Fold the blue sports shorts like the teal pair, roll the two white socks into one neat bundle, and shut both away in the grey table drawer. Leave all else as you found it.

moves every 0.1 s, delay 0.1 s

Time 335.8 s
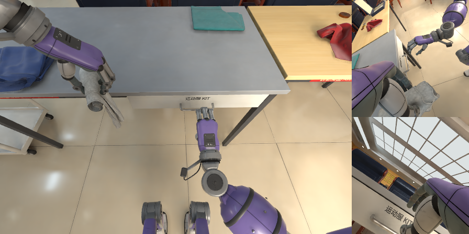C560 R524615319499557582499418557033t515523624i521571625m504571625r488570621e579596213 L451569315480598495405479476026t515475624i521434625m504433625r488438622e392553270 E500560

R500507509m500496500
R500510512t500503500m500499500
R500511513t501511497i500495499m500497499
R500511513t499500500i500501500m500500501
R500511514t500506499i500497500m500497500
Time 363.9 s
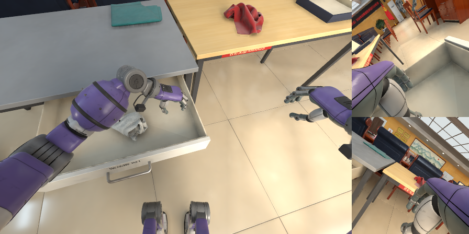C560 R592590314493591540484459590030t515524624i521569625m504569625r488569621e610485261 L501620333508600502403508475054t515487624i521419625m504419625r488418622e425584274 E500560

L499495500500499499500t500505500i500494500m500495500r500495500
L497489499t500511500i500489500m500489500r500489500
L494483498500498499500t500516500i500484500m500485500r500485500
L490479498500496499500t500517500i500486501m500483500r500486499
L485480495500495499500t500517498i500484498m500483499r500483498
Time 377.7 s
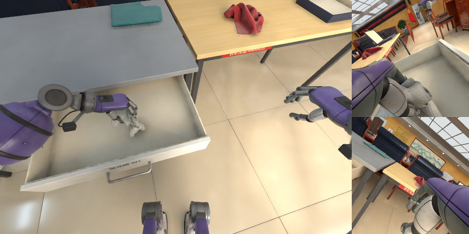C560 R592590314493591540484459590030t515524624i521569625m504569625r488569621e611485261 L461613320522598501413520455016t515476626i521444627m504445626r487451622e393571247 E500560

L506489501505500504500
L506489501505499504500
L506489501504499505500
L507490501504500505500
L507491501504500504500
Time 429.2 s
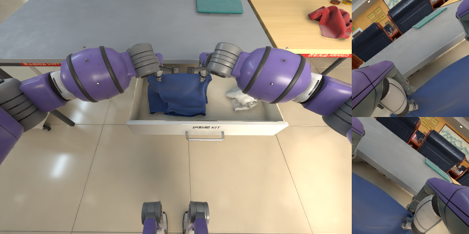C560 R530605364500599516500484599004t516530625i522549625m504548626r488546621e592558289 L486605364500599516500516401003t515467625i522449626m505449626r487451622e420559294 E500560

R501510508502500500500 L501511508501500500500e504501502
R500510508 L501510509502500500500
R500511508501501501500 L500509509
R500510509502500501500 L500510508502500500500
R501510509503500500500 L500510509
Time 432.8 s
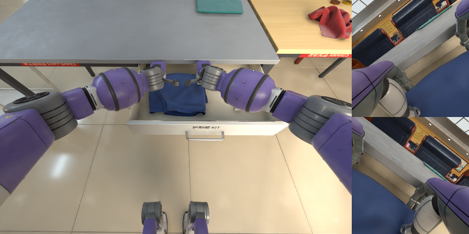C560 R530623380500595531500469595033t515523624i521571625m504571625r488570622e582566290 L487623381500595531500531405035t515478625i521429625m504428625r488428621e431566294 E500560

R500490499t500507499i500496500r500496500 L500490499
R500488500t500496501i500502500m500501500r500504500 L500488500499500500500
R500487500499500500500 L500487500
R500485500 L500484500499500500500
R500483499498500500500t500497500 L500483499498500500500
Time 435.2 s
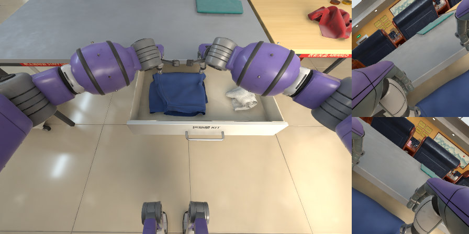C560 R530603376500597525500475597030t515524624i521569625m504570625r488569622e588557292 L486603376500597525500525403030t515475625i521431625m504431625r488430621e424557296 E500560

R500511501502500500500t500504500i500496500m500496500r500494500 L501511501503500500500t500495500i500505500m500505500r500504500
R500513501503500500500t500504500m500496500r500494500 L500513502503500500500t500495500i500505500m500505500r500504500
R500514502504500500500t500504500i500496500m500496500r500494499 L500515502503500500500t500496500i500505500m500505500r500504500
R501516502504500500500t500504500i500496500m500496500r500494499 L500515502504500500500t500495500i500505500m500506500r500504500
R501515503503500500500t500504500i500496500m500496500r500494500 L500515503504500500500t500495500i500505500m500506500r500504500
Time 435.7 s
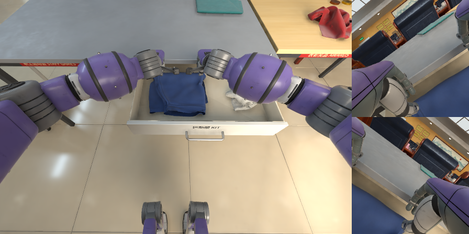C560 R530611378500595531500469595017t515531624i521563625m504563625r488559621e587562290 L487611378500595531500531405013t515468625i521439625m504439626r488437621e426562294 E500560

R500514503503500500500t500504500i500496500m500496500 L500515503503500500500t500495500i500505500m500506500r500504500
R500514504504500500500t500504500i500496500m500496500r500495500 L500514504504500500500t500495500i500505500m500506500r500504500
R500514505504500500500t500504500i500496500m500496500r500496500 L500513505504500500500t500495500i500506500m500506500r500504500
R500512506504500500500t499504500i500496500m500495500e495505500 L500513506504500500500t500495500i500506500r500504500
R500512507503500500500t499504500i500496500m500495500 L500512507503500500500t500498499i500502499m500501499r500506500e507504500
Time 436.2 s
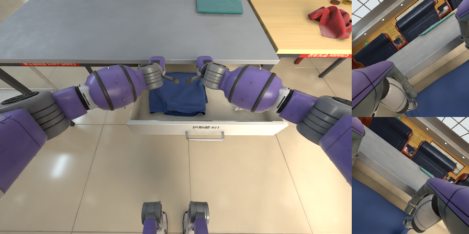C560 R530618380500593537500463593006t516537624i521558625m504557625r488552622e584566289 L487618380500593537500537407000t516461625i521447626m504448626r488442621e429567293 E500560

R500510508503500500500t500504500i500496500m500495500 L500511507503500500500t501487496i499508497m500504498r500506500e507503501
R500510507504500501500t500504500i500495500m500496500 L501509508504500500500t502477490i499515493m501507496
R501510507504500500500t500504499i500498500m500499500 L500510507504500500500t504467484i498518491m501510496
R500509507504500500500t502518493i499490496m500495498r500496500 L500509507504500500500t507457473i497524486m501513493r500505500
R500509506503500500500t504532483i499481491m501490495 L500509506503500500500
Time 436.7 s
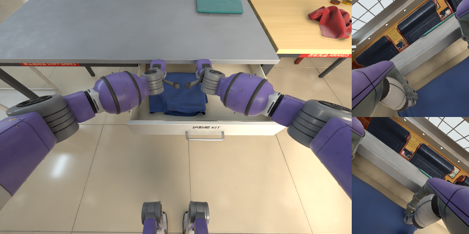C560 R530623384500590543500457590000t515542624i521553626m504551625r488551622e580570288 L487623384500591543500543409000t514455623i523451625m504451624r488449621e433569293 E500560

R500509506503500500500t507541474i498475486m501487493 L500509506503499500500i496525486m501513493
R500508506504500500500 L500508505504500500500
R501508505503500500500t507537476 L501508504503500500500t508463476
R500507504502500500500 L500507504502500500500t508464476
R500506503503500500500m500488493 L500506503502500500500
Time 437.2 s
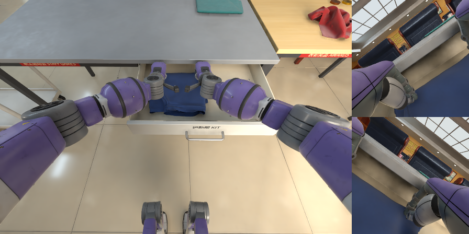C560 R530627387500588548500452588000t514549622i522552625m505550625r488547622e576573288 L487628387500588548500548412000t513451622i521451625m503451625r488453622e437572292 E500560

R500507502i497475486 L500506502503500500500
R500506501 L501505502
R500504501 L500505502
hold
R500502501
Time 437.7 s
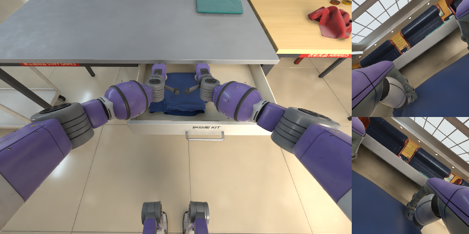C560 R530630388500587550500450587000t514549622i522552625m505549624r488548622e574574287 L487630389500586550500550414000t513451622i521451625m503451625r488453621e439574291 E500560

hold
hold
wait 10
R500499500 L500501499
R500496499 L500498499
R500493498 L500495498
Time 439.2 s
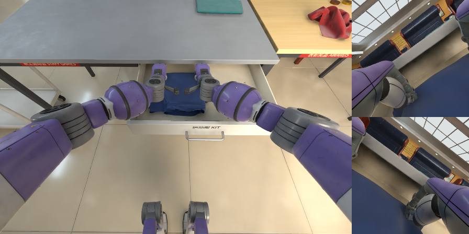C560 R530629388500587550500450587000t514549622i522552625m505549624r488548622e574574287 L487629388500586550500550414000t513451622i521451625m503451625r488453621e439573291 E500560

R500491497 L500491497
R500488496 L499488496
R500486495t507535476 L499486495e488493502
R500483492 L500483492
R499481490e514492499 L500481490
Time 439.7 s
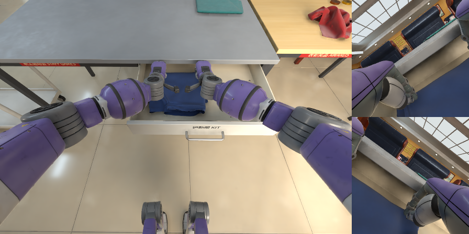C560 R530622385500587550500450587000t514549622i522553625m505549624r488547622e580572286 L487622385500586550500550414000t513451622i521451625m503451625r488453622e433571291 E500560

R500479489e515490499 L499479488499500500500
R500478488499500500500r500502500e515490499 L499478487498500500500t503496499i499505498m501501499r500496500
R499479486497500500500t506532479i497477488m500489494r500503500 L499479487497500500500t502499499i500503499m500500499
R499479485497500500500t504525485i498481491m499492496r500503500 L500478486497500500500t501500499i500502499m500499500
R500479485498500500500t503517490i499486494m499495498 L500480485498500500500t501495497i500505498m500501500
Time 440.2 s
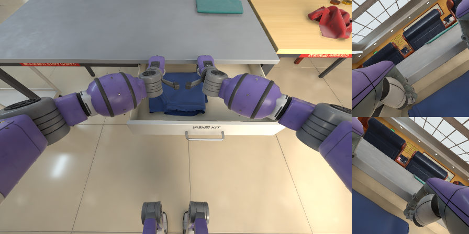C560 R530612379500588548500452588000t514549622i522552625m504549624r488550622e588567285 L487612379500588548500548412000t514454623i522448626m503450625r488450621e425567291 E500560

R500481485498500500500t502508495i500492497m500498499 L499481484498500500500m500501500
R499484485497500500500t501499499i500497499m501501501 L499484485497500500500t500500499i500502499m500500501
R499487486497500500500t499493501i498501501m501501501 L500486487i500501500
R499492492 L500492492499500500500e495494501
Lm500499500
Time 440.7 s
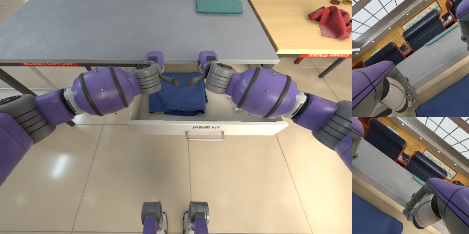C560 R530603371500590544500456590000t514548620i523553626m503549625r488551622e592564284 L486603371500590544500544410000t514456622i523448626m503450626r488449622e420564290 E500560

Ri500499500
Rt499497501
R500500499m499502501 Lt500499500r500499500
R503497496501500500500 L499499499t500508502i501494502m499492502r499491501
R507493492t499497501e510495496 L497497498499500500500t499524503i501479503m498477502r499480502
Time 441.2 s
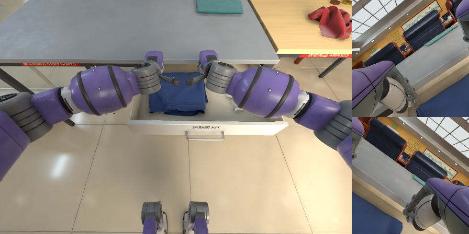C560 R530602370500590544500456590000t514547621i523553626m503549625r488551622e593564284 L486603371500590544500544410000t514456622i523448626m503449626r488449622e420564290 E500560

R511488486502500500500e516492492 L495495496t500534501i501472501m500469501r500471500
R515485480503501500500 L494493495499500500500t500528500i499472499m501479499r501479499
R517485477503501500500 L493493494i498482498m502486498
R517487477502500500500 L493493493i498492497r500493499
R517490476503500500500m500501500 L493493493499501500500t501501500
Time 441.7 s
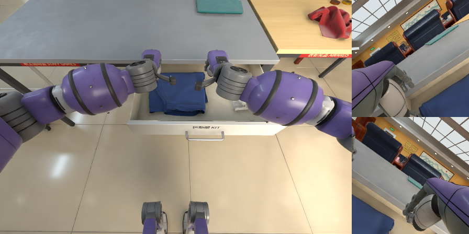C560 R537595361501588548501452588000t514546621i523552626m503549625r488551622e603561276 L483600368500590543500543410060t514491624i523416627m503417626r488419622e415562289 E500560

R518493475503501500500 L493494494i499500499
R519495474503501500500e521491478 L493494494499500500500i499500500m500500499r500499500
R519497474504500500500e520490477 L493494494
R518498474504500500500e519490476 L493494494
R518498474504500500500 L494494494499500500500
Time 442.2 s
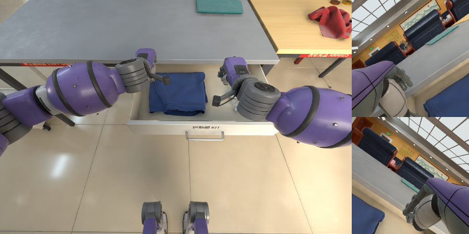C560 R547592347501584554501446584000t514546621i523552626m503550625r488551622e614556264 L479596364500591542499542409061t514491624i521416626m504415625r487415621e411560287 E500560

R518498473504500500500 L493495494
R517499473504500500500 L494495494
R516499473504500500500 L493495494
R515500472504500500500 L493495493499500500500
R513502471504500500500m501500500 L493496493
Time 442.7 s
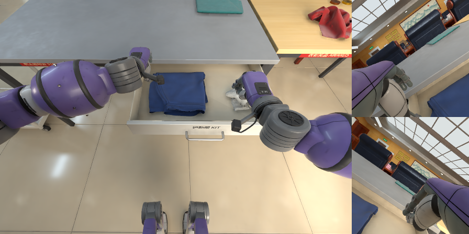C560 R556590332501579561501439579000t514546621i523552626m503550625r488551622e623549249 L476593361500591541499541409061t514491624i521416626m504415625r487415621e407558284 E500560

R512504471505500500500t499499501 L492495493499500500500
R512507471505500500500 L492495493498500500500
R511510471505500500500 L492495493
R509512471505500500500i499499500 L492495493499500500500
R507514472505500500500 L491495492
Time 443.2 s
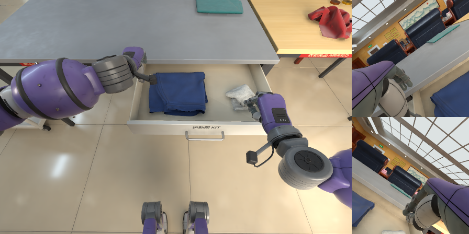C560 R563594314501573569501431573000t513546621i523552626m504550626r488551622e626544239 L471590357501592538499538408061t514491624i521416626m504415625r487415621e402556281 E500560

R505517474506500500500 L490495491498500500500
R502520475506500500500t500498500 L490496491e490491494
R499524478506500500500 L491496492499500500500
R499526482505500500500e493521501 L490496492
R500529487505501500500 L490496491499500500500
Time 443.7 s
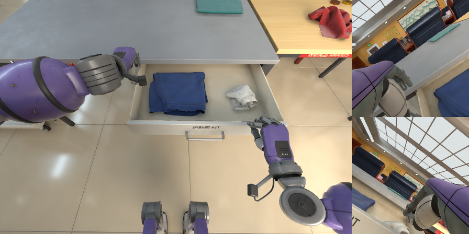C560 R564604302500565576501424565000t513545621i522551626m504550626r488551622e624551236 L466588352501593537499537407061t514491624i521416626m504415625r487415621e397552277 E500560

R500530492506501500500 L490497491498500500500
R499533496505500500500m499500500 L490497491
R499533500504500499500 L491497491499500500500
R499531505505500499500i500501500 L490497491
R499527510505500500500 L490497491499500500500
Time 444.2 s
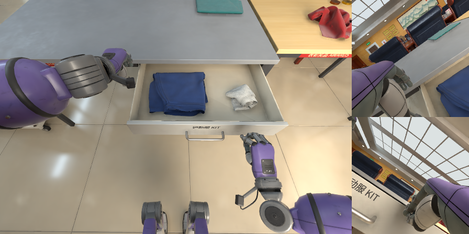C560 R564623301501556583501417556000t513544621i522551626m503550626r488551622e617566237 L460586347501594535500535406061t514491624i521416626m504415625r487415621e392549272 E500560

R499518512503500500500 L492498492
R499509512502500500500m501500500 L495499495
R500503508 L498499498
hold
R500500500
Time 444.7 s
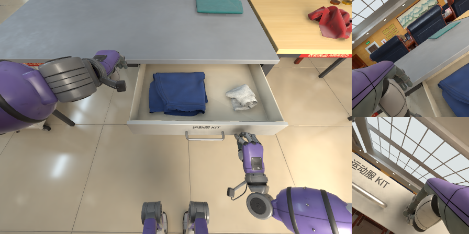C560 R563628305501553585501415553000t513544621i522550626m503550626r488551622e614571239 L458585344501594534499534406061t514491624i521416626m504415625r487415621e389548270 E500560

hold
Rt500499500i501502501
R500500502500501500500
R500500504
R500500505m500499499
R500500506500500499500e500499506
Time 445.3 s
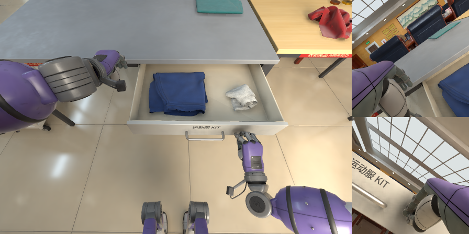C560 R563628306502553585501415553000t513544621i523551626m504550626r488551622e613571239 L458585344501594534499534406061t514491624i521416626m504415625r487415621e389548270 E500560

R500500508
R500500508t499500500
R501500509i500501500
R501500511
R501500512
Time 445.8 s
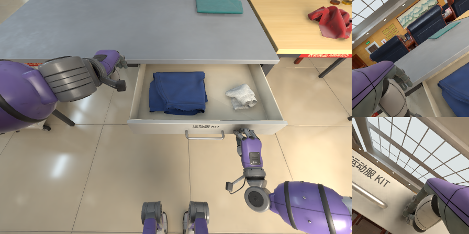C560 R563628310502553585501415553000t513543621i522549625m503550625r488551622e613571242 L458585344501594534499534406061t514491624i521416626m504415625r487415621e389548270 E500560

R501500513
R501500514
R501500516
R501500518
R500500520
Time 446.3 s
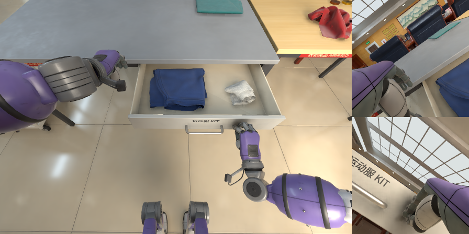C560 R564628317502553585501415553000t512543621i522548625m503550625r488551622e612572244 L458585344501594534499534406061t514491624i521416626m504415625r487415621e389548270 E500560

R500500522i501504501
R501500524
R501500526
R501500527t499500500e495501514
R501500529
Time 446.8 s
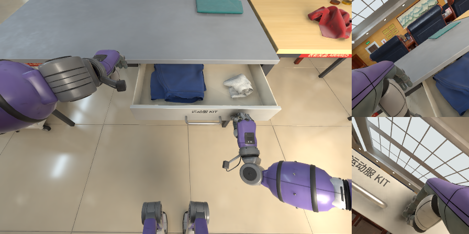C560 R564628329502553585501415553000t512543621i522548625m503550625r488551622e610573249 L458585344501594534499534406061t514491624i521416626m504415625r487415621e389548270 E500560

R501500530
R501500531
R501500531
R501500530
R501500531
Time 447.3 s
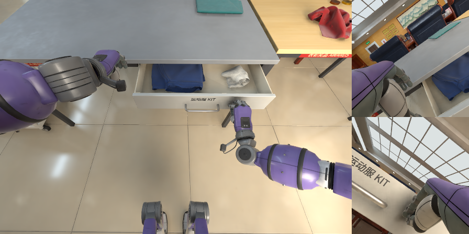C560 R564628345502553585501415553000t512543621i522548625m503550625r488551622e606575256 L458585344501594534499534406061t514491624i521416626m504415625r487415621e389548270 E500560

R500500530
R500499531e489501518
R500499530
R501500530
R501500528
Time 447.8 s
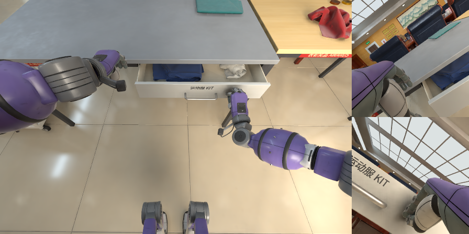C560 R564628361502553585501415553000t512542621i522548625m503550625r488551622e600576265 L458585344501594534499534406061t514491624i521416626m504415625r487415621e389548270 E500560

R501500527
R500500525
R500500524
R500500522
R500500520
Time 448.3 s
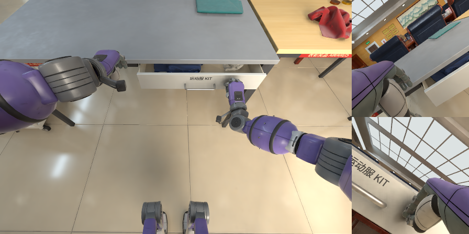C560 R565628376502553585501415553000t512542621i522548625m503550625r488551622e592577272 L458585344501594534499534406061t514491624i521416626m504415625r487415621e389548270 E500560

R500500518
R500500517
R500500515
R500500512
R500500510
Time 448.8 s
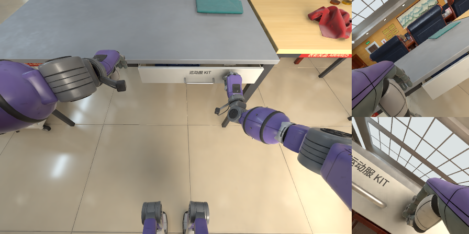C560 R565628384502553585501415553000t512542621i522548625m503550625r488551622e586577277 L458585344501594534499534406061t514491624i521416626m504415625r487415621e389548270 E500560

R500500509
R500500507t500500499
R500500505
R500500503
hold
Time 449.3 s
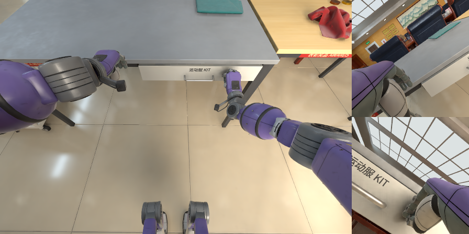C560 R565628388502553585501415553000t512542621i522548625m504549625r488551622e583577280 L458585344501594534499534406061t514491624i521416626m504415625r487415621e389548270 E500560

hold
hold
R500501502
R500501503
R500501504
R500500504
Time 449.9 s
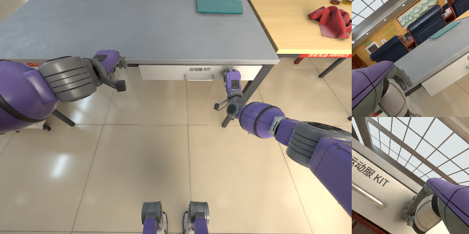C560 R565628389502553585501415553000t512542621i522548625m504549625r488551622e582577280 L458585344501594534499534406061t514491624i521416626m504415625r487415621e389548270 E500560

R500500504
R500501504
R500500503
R500500503
R500500503
